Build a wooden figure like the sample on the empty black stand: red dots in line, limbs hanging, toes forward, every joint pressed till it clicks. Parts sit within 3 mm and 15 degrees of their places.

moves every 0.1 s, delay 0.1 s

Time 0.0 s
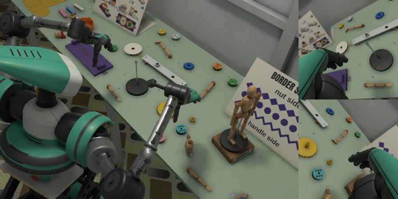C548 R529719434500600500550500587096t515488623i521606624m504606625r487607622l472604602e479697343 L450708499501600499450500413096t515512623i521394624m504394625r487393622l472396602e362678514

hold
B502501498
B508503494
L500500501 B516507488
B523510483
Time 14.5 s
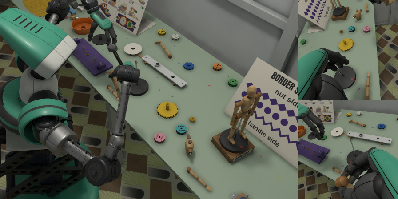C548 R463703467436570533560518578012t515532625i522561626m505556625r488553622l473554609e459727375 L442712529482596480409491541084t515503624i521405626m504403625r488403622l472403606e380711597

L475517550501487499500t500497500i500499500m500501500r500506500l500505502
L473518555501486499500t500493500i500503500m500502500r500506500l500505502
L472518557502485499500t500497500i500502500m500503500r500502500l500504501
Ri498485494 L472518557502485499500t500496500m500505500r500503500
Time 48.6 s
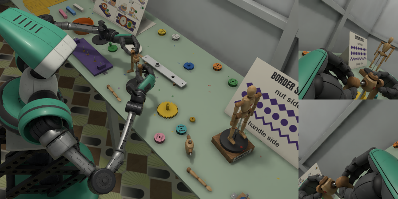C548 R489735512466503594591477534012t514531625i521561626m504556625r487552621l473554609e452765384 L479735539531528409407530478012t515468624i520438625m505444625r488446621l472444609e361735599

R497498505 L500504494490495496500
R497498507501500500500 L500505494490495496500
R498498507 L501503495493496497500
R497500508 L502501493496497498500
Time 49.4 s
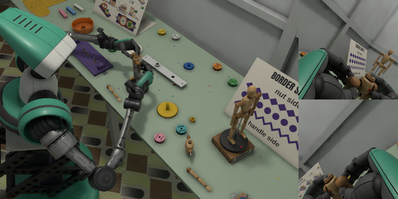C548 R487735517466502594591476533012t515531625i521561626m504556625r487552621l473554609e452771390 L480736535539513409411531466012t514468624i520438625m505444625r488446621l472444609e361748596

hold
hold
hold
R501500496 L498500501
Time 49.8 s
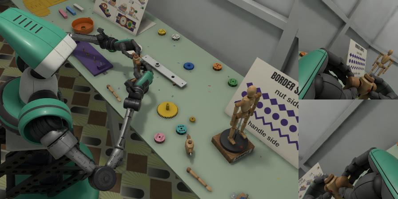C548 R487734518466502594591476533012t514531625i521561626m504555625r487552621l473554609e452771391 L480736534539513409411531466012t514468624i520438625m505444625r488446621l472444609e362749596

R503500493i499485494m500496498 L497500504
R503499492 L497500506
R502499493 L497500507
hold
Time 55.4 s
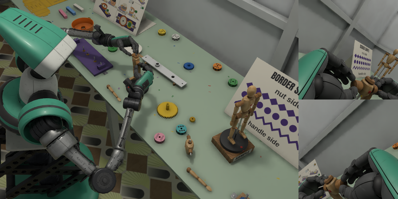C548 R487732513467510594591476535004t516536625i521553626m504557625r487560621l472560609e453766386 L478734536543519412412531464007t516466624i521445626m504443626r488442622l472441609e357743597

R497500506t499505500m500495500r500495500l500494500 L502499494t499496500i500505500m500506500r500505500l500505500
R495500509t500505500m500495500r500495500l500495500 L502500492t500496500m500501500r500505500l500505500
R494500510t501506498i500495499m500499500r500492500l500493500 L501501490t501495498i500503498m500501499r500508500l501507500
R492501510t501509497m500498500l500496500 L500501489t501492497i499503498
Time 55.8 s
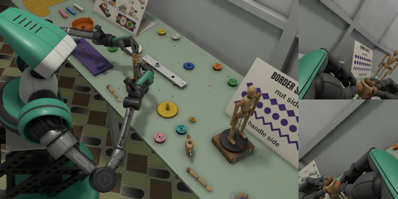C548 R487732514468511594591476534000t515539625i521551626m504553625r487555621l472554610e453767387 L479733536544519412412531463002t515466625i521450626m504447625r487447622l472446609e359741598

R493501509i499494498r500493500l501499500 L499501491
R494501506i499494498l501499500 L498502494
R496501500 L495502501i500504499
R498501494 L493502507
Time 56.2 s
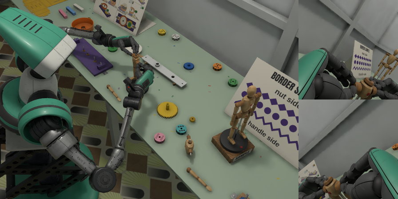C548 R487732513467511594591476534000t514541624i521549625m504554625r487547622l473550610e453766386 L479734536543519412412531464001t515463623i521447626m503446625r487453622l473451609e358742598

R501500492t501509497i499497498r500504500l500503499 L494501510t501495499
R502499492t502510497i499496498m500498499 L496499509r500496500l500496500
Rt502511496 Lt501496499i499504498m501501500
R500500498t503512496i500495498 Lt500499501i500499500m500502501
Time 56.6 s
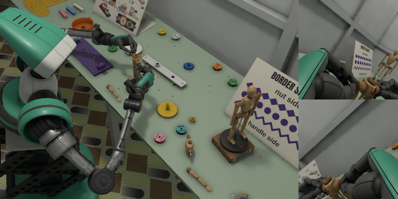C548 R487733511467510594591476535000t514541624i521549625m504551625r487550622l473552609e452764383 L477734539543519412412531464000t515460623i521450625m504448624r488451621l473449609e356744597

Rt503513495m500498499 L500500501i500499500m500502501
R500499500 Lt500498501
Rt503513495 Lt500497501i500501500
Rt502506498i499498499m501500500 Lt501494498i500505499m500502499
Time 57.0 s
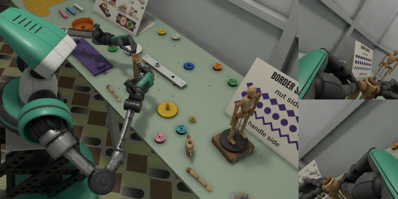C548 R488732511467510594591476535000t513542624i522548625m504551624r487551622l473553609e452764383 L477734539543519412412531464000t515460624i521448626m504450625r487449622l473447609e355744597

Rt502503499i499500500m500501501 Lt502484493i499511496m500505498
Lt503477489i498515494m501506497
R500499499t501503499i501502500r500501500l500501501 Lt502482492i498512495m501504498
R502498494t501494500i501510502m500509501r500509502l498509503 L498497505t502495497i500501499m500494500r499492501l498492502e497504499
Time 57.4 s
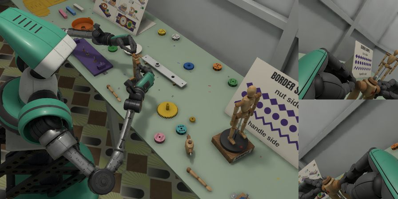C548 R488732511466510594591476535000t513541624i521549625m504552625r487551622l473553609e452763383 L477734539543519412412531464000t514455623i520448626m504451625r487449622l473447609e355744597

R504495488t501477502i502527503m500524502r499523502l497521503 L496493510t501519501i502482501m499481502r499481502l498481502
R510494477497502499500t501467500i502536501m500527500r499532500l499528500 L498488513502501501500t500534502i502468501m499470503r500471500l500476501
R515493468493503497500t500472499i500531498m500525499r501523499l501522499 L500481513505503503500t500534502i501472500m500472500r501479499l501477498
R517496467489504496500m500515499l500516497 L503480506507505504500t500520500i500484499l501485498e508480506
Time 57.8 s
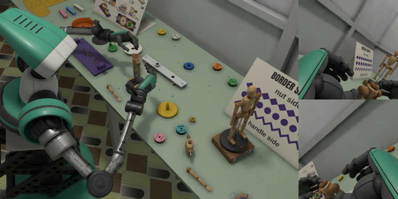C548 R491731504468514594591477534047t514515625i523577629m504577626r486578623l470578611e452759378 L476730543542521412411531466038t515479625i522424627m503427627r487425623l471425611e354744597

R516499471488505496500t500494499r501507499l502509498 L505482499507506504500i500495498r500493499l501492498e514487505
R516502474488505497500t501499500i499502499 L506483497508506504500e518495504
R518502471486505496500i499500500r500503499 L506482496510507505500t501500500i500500499r500497500e524501503
R524504463480507495500 L504480490513510507500t500499500
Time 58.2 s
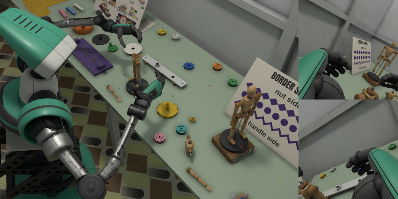C548 R498732491476532592592478532067t515505624i521588625m504588626r487588622l472591609e448748368 L478724544533534412407528477061t515492624i522415625m504416625r487415621l473414609e360738599

R530505455474510494500 L501477485517512508500
R533508450471511495500 L495479483520512508500
R534509449470512496500 L487482482521513507500
R534509451470512498500 L479486481521514506500
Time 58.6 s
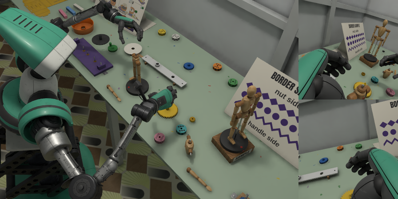C548 R511736471492565576595482526067t515506624i521588626m504588626r487588621l472591609e445738363 L477716539513558420402520499060t515491624i521416625m504416625r487415622l473413609e376740599

R534509452470512499500e511492507 L473488480521514506500
R535511452469511500500e515494511 L470491480521513505500
R535512452469511501500 L467492480521514504500
R534513455470511502500 L466492479522514504500
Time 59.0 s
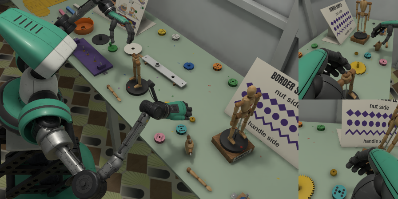C548 R527741448503591541598490515067t515506624i521588626m504588626r488588621l472591609e448735365 L464713532494580441403510522060t515491624i521416625m504416625r487415622l473413609e388734597

R532514458472511503500 L467491478522514503500
R526517467477508503500 L469491479520513502500
R518519477484506502500 L472492482517511501500
R510518488491503501500 L479494486512508501500
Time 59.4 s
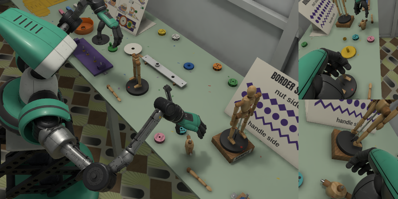C548 R539748430501600506600499503067t515506624i521588626m504588626r487588621l472591609e456734372 L450710525483594470409497541060t515491624i521416625m504416625r487415622l473413609e397726594

R504513496496501500500 L486496491508506501500
R501507500 L493498496
L498499499501501500500
hold
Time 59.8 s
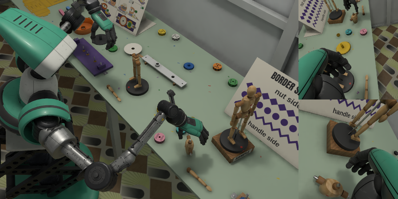C548 R541753428501600500600499501067t515506624i521588626m504588626r487588621l472591609e457735373 L445709522480596481412491547060t515491624i521416625m504416625r487415622l473413609e402721592

hold
R500501500t500502500m500499500r500499500l500499500
R500506500t500506500i500495500m500494500r500494500l500493500
R499512500i500490500m500490500r500490500l500494500
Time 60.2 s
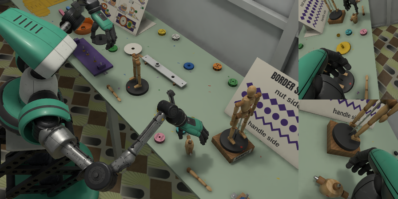C548 R541754428501600500600499501063t515508624i521586626m504586626r488586621l473587609e456736373 L445709522481596481412492547060t515491624i521416625m504416625r487415622l473413609e402721592

R499520501499500500500t500505500i500495500m500495500r500495500l500495500
R500525500t500504500i500495500m500495500r500495500l500496500
R500524500t500504500l500496500
R499520500t500501500i500499500m500499500r500498500e496501496
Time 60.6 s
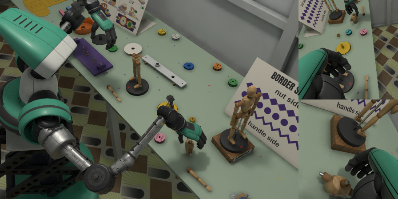C548 R541762428501600500600499501051t515513624i521579626m504579626r488579622l472581609e455738372 L445709522481596481412492547060t515491624i521416625m504416625r487415622l473413609e402721592

R499512500t500510499i500494499m500497499
R500505500t500501500i500499500m500499500
Rt499500500m501500500
Rm500501500
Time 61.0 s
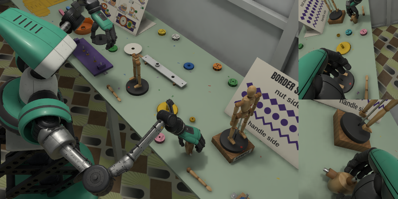C548 R541767428501600500600499501043t515518624i521576625m504576625r488578622l472580609e454738371 L445709522481596481412492547060t515491624i521416625m504416625r487415622l473413609e402721592

Rt500499500
hold
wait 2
Rt500505500i500495500m500495500r500495500l500494500 L499495499
L499489499
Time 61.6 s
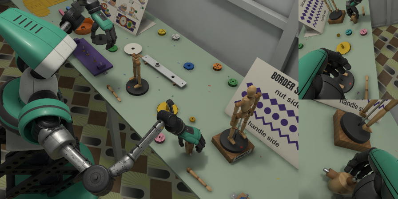C548 R541767428501600500600499501045t515516624i521577626m504577625r488578622l472579609e454738371 L445709522481596481412492547060t515491624i521416625m504416625r487415622l473413609e402721592

Ri500494500m500495500r500495500l500494500 L499481499e506486495
Rt500504500i500494500m500495500r500495500l500495500 L499475500e506482494
Ri500494500m500495500r500495500l500495500 L499473500e504479494
Rt500499500i500499500m500495500r500495500l500495500 L499476500e500478495
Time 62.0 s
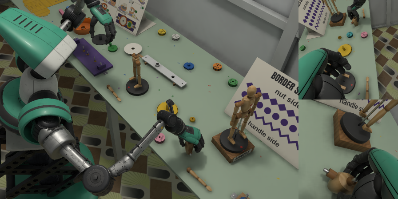C548 R541767428501600500600499501033t515521624i521570626m504570625r488570622l472571609e454738371 L445700522481596481412492547060t515491624i521416625m504416625r487415622l473413609e404716590

Rm500498500r500495500l500495500 L500484500e499485497
Rt501514497i500491498m500498499r500494500l500496500 L500490500
Rt502529492i500484496m500495498
R500498500t504537486i499479493m501491496
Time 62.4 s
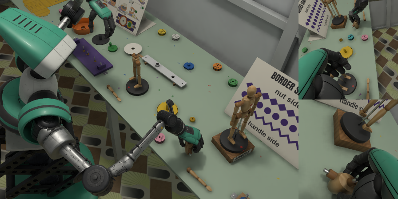C548 R541767428501600500600499501030t515523624i521568626m504568625r488563622l472565609e454738371 L445694522481596481412492547060t515491624i521416625m504416625r487415622l473413609e404710589

Rt504535487m501490496
R499496500i499477492m501488496r500498500l500498500
R499491500
R500484500r500495498
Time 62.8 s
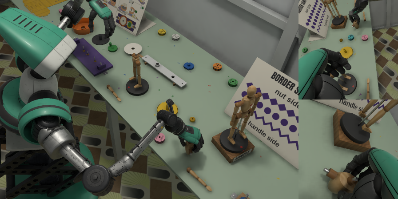C548 R541766428501600500600499501029t515524624i521568626m504569625r487562622l472564609e454738371 L445694522481596481412492547060t515491624i521416625m504416625r487415622l473413609e404710589

R499473501
R496464502501499500500
R488460506502495501500
R478460511502491501500
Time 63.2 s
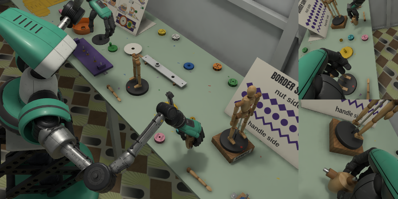C548 R539754429501600501600499503029t516524624i522568626m504568625r487561621l472563609e456736372 L445694522481596481412492547060t515491624i521416625m504416625r487415622l473413609e404710589

R466464517503486502500
R456469521504483503500
R449471524505480503500
R447472526505479504500
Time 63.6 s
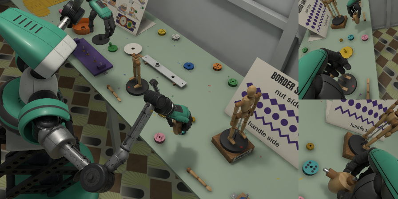C548 R524740437498600505597501524029t516524624i522568626m504568625r487561621l472563609e454732370 L445694522481596481412492547060t515491624i521416625m504416625r487415622l473413609e404710589

R447473527505479505500e498492497
R447473527504479505500
R447472527504479505500
R447472527504479505500
